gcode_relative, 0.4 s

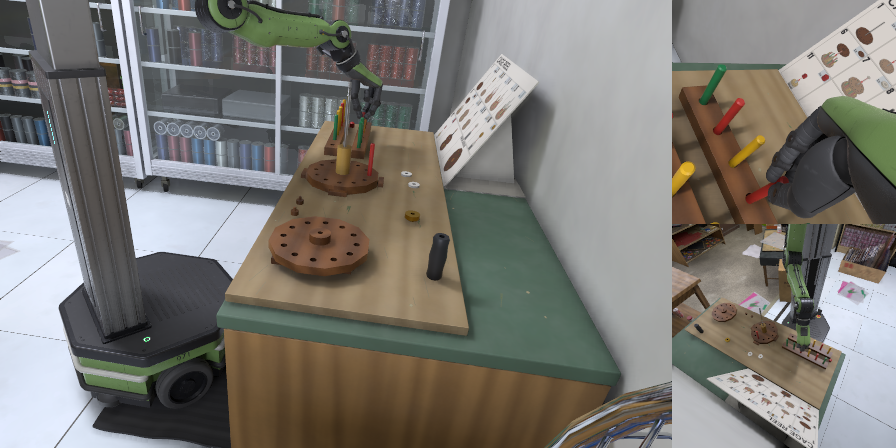R 542 -285 845, -3 -8 -100, 98 -21 -1, 0, tips 15 38 124, 24 53 125, 6 53 125, -10 41 59. Base. Camera -275 -1229 1169, 55 69 -48, 80 -59 7

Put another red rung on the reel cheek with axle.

G91 G1 X0.7 Y-6.0 Z36.2 A-0.2 B-0.2 C-1.9 S0.0
M100 (ring) 0.0 0.5 -1.6
